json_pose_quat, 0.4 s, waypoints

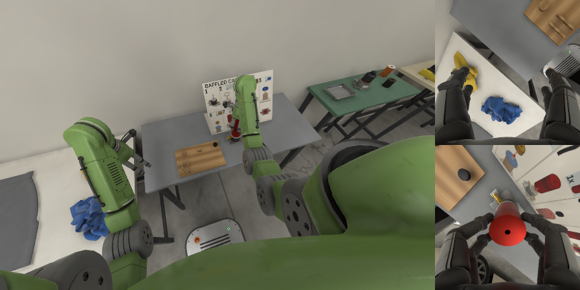R 572 -286 119, 0 0 -100, 79 -62 0, 45, tips 19 -30 146, 18 31 146, -18 29 147, -18 -29 147. L 483 234 196, 26 3 -97, -76 -61 -22, 126, tips 18 74 147, 18 -74 147, -18 -74 147, -18 74 147. Base. Head -17 57. Camera 100 -22 754, 51 -16 -84, -30 -95 0
{"right": {"position": [0.572, -0.286, 0.119], "rotation": [0.000, 0.900, 0.437, -0.001], "gripper": 0.045, "thumb": [0.019, -0.030, 0.146], "index": [0.018, 0.031, 0.146], "middle": [-0.018, 0.029, 0.147], "ring": [-0.018, -0.029, 0.147]}, "left": {"position": [0.483, 0.234, 0.196], "rotation": [0.069, -0.891, 0.435, -0.110], "gripper": 0.126, "thumb": [0.018, 0.074, 0.147], "index": [0.018, -0.074, 0.147], "middle": [-0.018, -0.074, 0.147], "ring": [-0.018, 0.074, 0.147]}, "base": [0.000, 0.000, 0.000], "head": [-0.305, 1.003]}

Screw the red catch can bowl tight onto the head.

{"right": {"position": [0.571, -0.285, 0.120], "rotation": [-0.001, 0.887, 0.462, -0.001], "gripper": 0.051, "thumb": [0.019, -0.033, 0.146], "index": [0.018, 0.034, 0.147], "middle": [-0.018, 0.032, 0.146], "ring": [-0.018, -0.032, 0.146]}, "left": {"position": [0.483, 0.235, 0.196], "rotation": [0.068, -0.891, 0.435, -0.111]}}
